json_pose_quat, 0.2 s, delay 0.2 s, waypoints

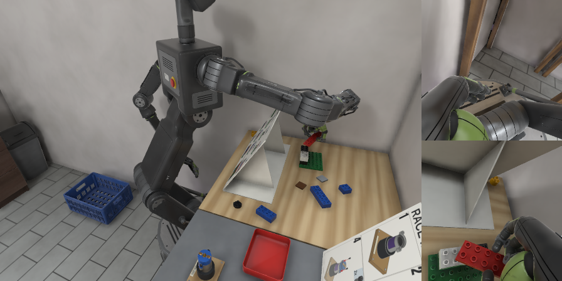R 428 -330 885, -5 -9 -99, -11 99 -8, 16, tips 17 24 107, 18 66 108, 6 45 64, -10 43 57, -22 41 52. L -9 111 556, -35 -70 -63, -94 27 21, 96, tips 15 12 123, 21 -106 124, 4 -106 125, -12 -107 122, -28 -104 102. Base. Camera -365 -948 1464, 37 76 -53, 89 -46 -4
{"right": {"position": [0.428, -0.330, 0.885], "rotation": [0.028, 0.053, -0.997, 0.043], "gripper": 0.016, "thumb": [0.017, 0.024, 0.107], "index": [0.018, 0.066, 0.108], "middle": [0.006, 0.045, 0.064], "ring": [-0.010, 0.043, 0.057], "little": [-0.022, 0.041, 0.052]}, "left": {"position": [-0.009, 0.111, 0.556], "rotation": [0.395, 0.577, -0.693, 0.174], "gripper": 0.096, "thumb": [0.015, 0.012, 0.123], "index": [0.021, -0.106, 0.124], "middle": [0.004, -0.106, 0.125], "ring": [-0.012, -0.107, 0.122], "little": [-0.028, -0.104, 0.102]}, "base": [0.000, 0.000, 0.000]}

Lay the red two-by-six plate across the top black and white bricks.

{"right": {"position": [0.406, -0.319, 0.866], "rotation": [0.023, 0.318, -0.948, 0.014], "gripper": 0.002, "thumb": [0.016, 0.026, 0.105], "index": [0.018, 0.061, 0.106], "middle": [0.006, 0.045, 0.063], "little": [-0.021, 0.041, 0.052]}, "left": {"rotation": [0.395, 0.577, -0.693, 0.175], "ring": [-0.013, -0.107, 0.122]}}
